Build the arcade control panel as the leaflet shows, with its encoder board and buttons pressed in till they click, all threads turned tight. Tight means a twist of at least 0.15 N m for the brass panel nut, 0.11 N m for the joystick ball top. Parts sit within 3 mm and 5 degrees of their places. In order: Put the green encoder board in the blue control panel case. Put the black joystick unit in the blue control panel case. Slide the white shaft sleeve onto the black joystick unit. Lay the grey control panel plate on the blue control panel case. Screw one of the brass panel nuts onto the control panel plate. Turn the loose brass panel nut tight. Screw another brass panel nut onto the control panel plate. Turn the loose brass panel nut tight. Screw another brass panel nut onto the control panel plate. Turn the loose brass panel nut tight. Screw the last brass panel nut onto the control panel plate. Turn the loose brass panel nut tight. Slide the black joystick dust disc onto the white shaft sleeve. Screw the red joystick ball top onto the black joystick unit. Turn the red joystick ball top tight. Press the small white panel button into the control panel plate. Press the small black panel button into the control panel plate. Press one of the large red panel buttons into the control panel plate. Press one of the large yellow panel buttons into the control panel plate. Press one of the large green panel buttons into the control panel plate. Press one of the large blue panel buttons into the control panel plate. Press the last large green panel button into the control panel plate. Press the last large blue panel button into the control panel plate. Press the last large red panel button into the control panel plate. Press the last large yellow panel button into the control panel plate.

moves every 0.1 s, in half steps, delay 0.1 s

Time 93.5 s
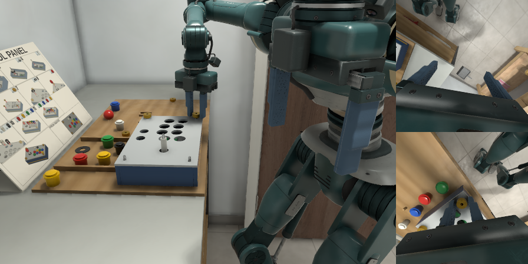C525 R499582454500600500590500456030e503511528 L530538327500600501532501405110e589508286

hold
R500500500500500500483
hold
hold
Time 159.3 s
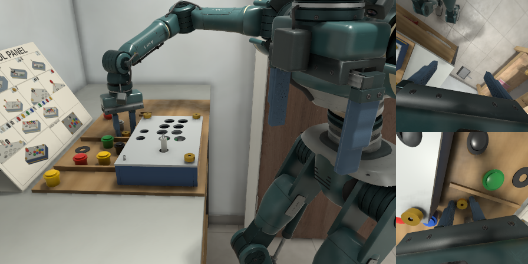C525 R446598456500600501412500453034e490518511 L530538327500600501532501405110e588509286

hold
hold
hold
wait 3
R500484500
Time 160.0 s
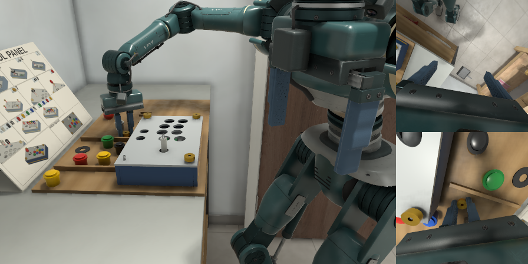C525 R446598456500600501412500452021e490518511 L530538327500600501532501405110e588509286

R500466496500496500500
R505448476500476500500
R511440452500452500500
R515442434500434500500
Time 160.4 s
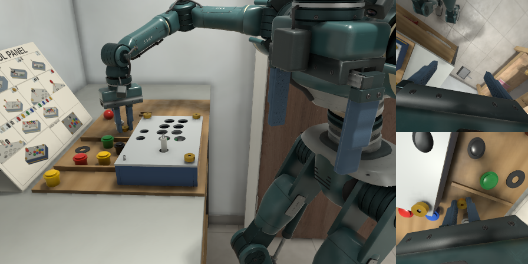C525 R446590452500600501418500442021e489514510 L530538327500600501532501405110e588509286

R516450426500426500500e477478454
R517466424500424500500e477482450
R518476422500422500500e479484446
R518486422500422500500
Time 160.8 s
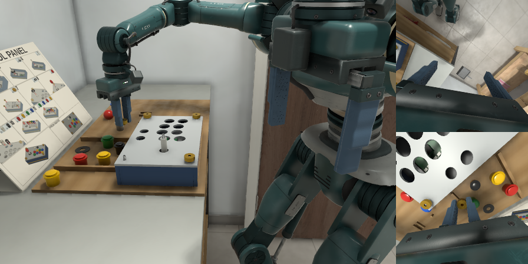C525 R450580436499600501461501408021e484510500 L530538327500600501532501405110e588509286

R515490423500422500500
R517494424500424500500
R517496424500424500500
R517494424500422500500
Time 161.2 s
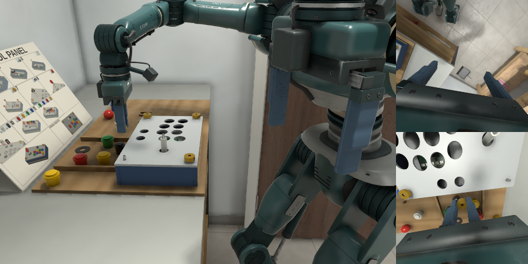C525 R454578420499600501518501402021e480510487 L530538327500600501532501405110e588509286

R517492424498422499500
R517494424498422499500
R516496426499426502500e496496432
R513496442499442502500
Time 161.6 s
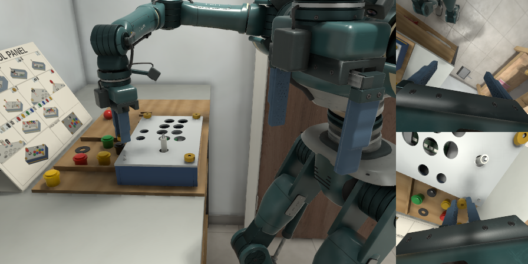C525 R457577403500600500569500427021e479511473 L530538327500600501532501405110e588509286

R509494460500460500500
R505498480500478500500
hold
hold
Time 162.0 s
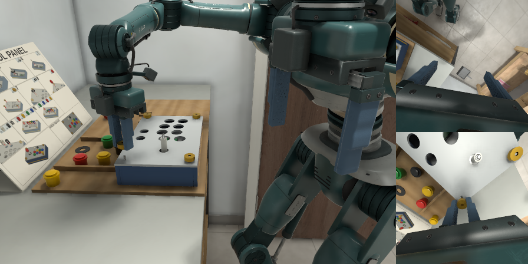C525 R459576396499600500585501448021e479511467 L530538327500600501532501405110e588509286

hold
R499514502
R499528502
R499532502
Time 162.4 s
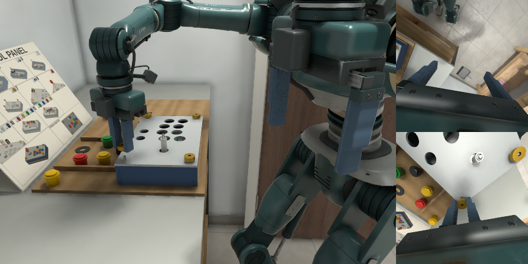C525 R459579396499600501585501448021e479512468 L530538327500600501532501405110e588509286

R500526500
R500516500
hold
hold
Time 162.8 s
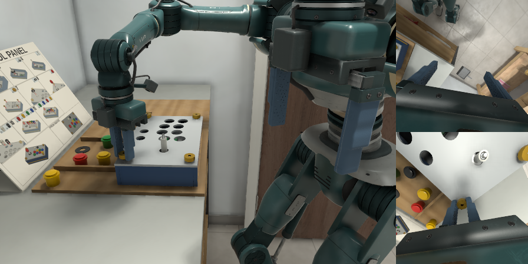C525 R459583396499600501585501448021e479514467 L530538327500600501532501405110e588509286

R500502500500544500500
R500502500500588500500
R500502500500606500500
R500502500498608499500
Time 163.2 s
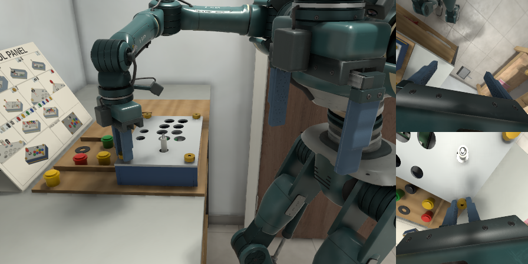C525 R459583396499600501549501413021e479514467 L530538327500600501532501405110e588509286

R500502500498608499500
R500502500500608500500e501490498
R500502500500608500500
R500502500498608499500
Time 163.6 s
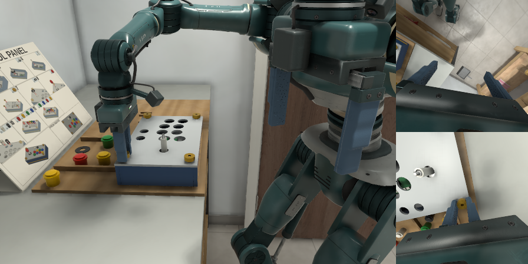C525 R459583396499600501472500404021e479512467 L530538327500600501532501405110e588509286

R499502502500608500500
R499502502500606500500
R499502502500606500500
R499500502500606500500
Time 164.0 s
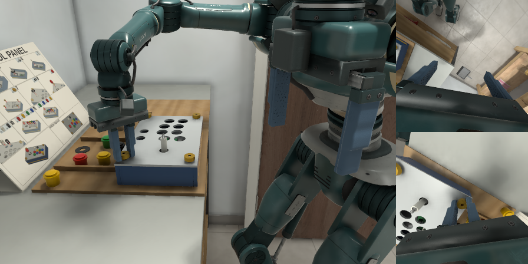C525 R459583396499600501412500453021e479512467 L530538327500600501532501405110e588509286

R499500502500608500500e502486496
R502500501500608500500
R502500501500606500500
R502500501500606500500
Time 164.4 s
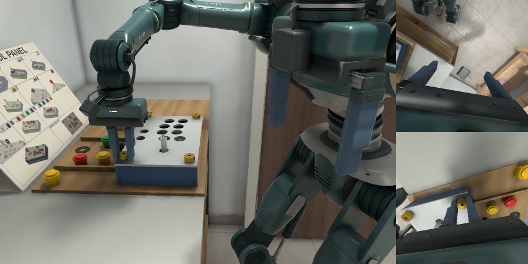C525 R459583396499600501405499530021e479509466 L530538327500600501532501405110e588509286

R502500501500606500500
R502500501500606500500
R504500502500606500500
R504500500500606500500
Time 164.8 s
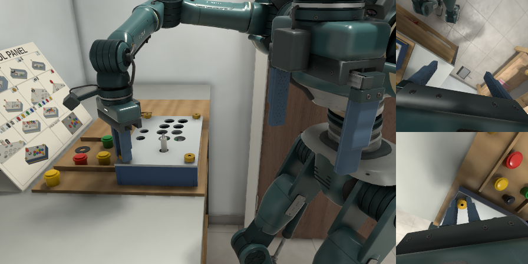C525 R458583396499600501454499589021e479508466 L530538327500600501532501405110e588509286

R504500500500606500500
R504500500500606500500
R504500500500606500500e503484495
R503500497500606500500
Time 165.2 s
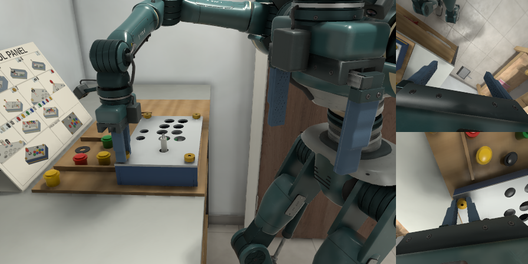C525 R458583396499600501531499595021e480506465 L530538327500600501532501405110e588509286

R503500497500606500500
R503500497500606500500
R503500497500606500500
R503500497500600500510
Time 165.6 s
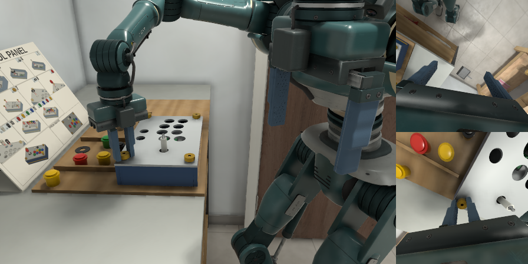C525 R459583396499600501590500545021e480504464 L530538327500600501532501405110e588509286

R504500495500562500508
R502498496500522500500
hold
R500498500500492500500
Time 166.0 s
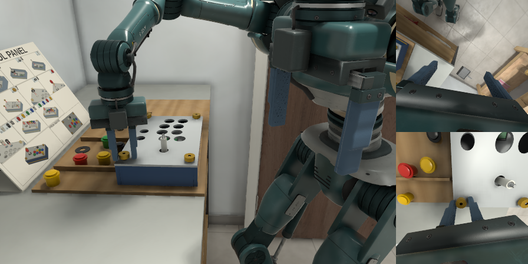C525 R459583396500600501598500518029e480503463 L530538327500600501532501405110e588509286

R500500500500454500500
R500500500500412500500
R499500502500392500500
R499500502500388500500e498508504
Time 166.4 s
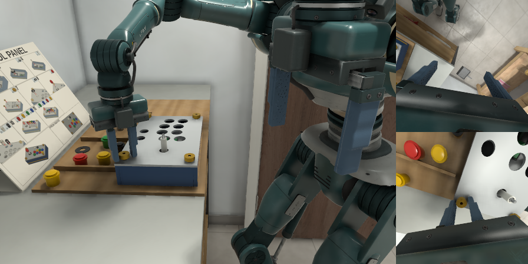C525 R459583396500600501575500566029e480505464 L530538327500600501532501405110e588509286

R500500500500386500500
R498500499500386500500
R500500500500388500500
R500500500498388499500
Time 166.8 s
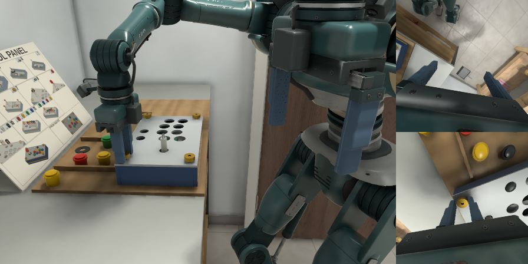C525 R459583396500600501501499600029e480507465 L530538327500600501532501405110e588509286

R500500500498388499500
R499500502500388500500e499504502
R500500500499388502500
R501500498499388502500
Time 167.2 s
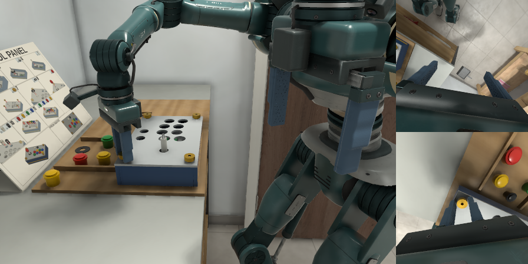C525 R459582396499600500427499568029e479509466 L530538327500600501532501405110e588509286

R500502500500386500500
R500500500500386500500
R500500500500388500500
R500500500500388500500e500502500
